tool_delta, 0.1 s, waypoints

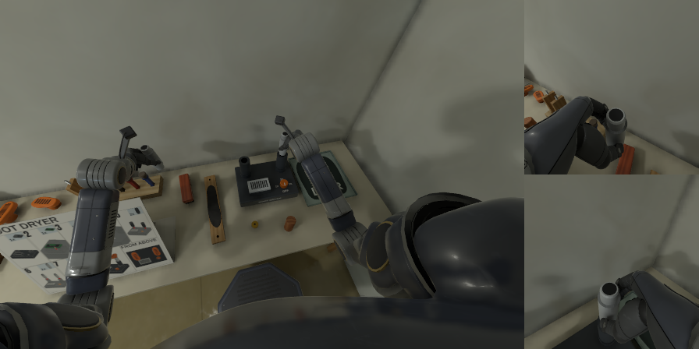R 92 530 503, -42 84 34, 63 0 78, 28, tips 15 25 124, 23 68 125, 5 67 125, -10 43 56, -22 42 51. L -387 483 388, 28 82 50, 87 1 -49, 28, tips 16 -24 124, 23 -68 125, 6 -67 125, -10 -43 56, -22 -42 51. Base. Camera 744, 0 83 56, 100 0 0

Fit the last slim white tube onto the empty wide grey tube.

R496499508500500500485t502533488i499482494m500483493r500500500l500500500 L500500500500500500486t503467488i498517495m500515494r500501500l501500500 B500500500
